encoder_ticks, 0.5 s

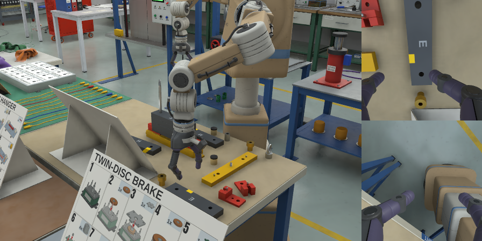R joints 106 54 -126 123 -66 -4 -25, 302 -346 946, 0 0 -100, -100 0 0, 64, tips 0 -19 146, 0 62 147. L joints 103 88 -128 95 -64 -1 -35, 239 572 897, 0 -1 -100, 66 75 -1, 65, tips 0 18 146, 0 -63 147. Torso joints 587. Base. Camera 181 1571 1510, 6 -91 -40, -100 -6 -1
3258,2664,613,3443,1302,2002,1759,64,0,-19,146,0,62,147,3217,3051,592,3132,1317,2031,1654,65,0,18,146,0,-63,147,587,0,0,2048

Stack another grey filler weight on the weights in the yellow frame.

3258,2664,613,3442,1301,2002,1759,64,0,-19,146,0,62,147,3160,3049,565,3031,1402,2073,1567,64,0,19,146,0,-63,147,587,0,0,2048
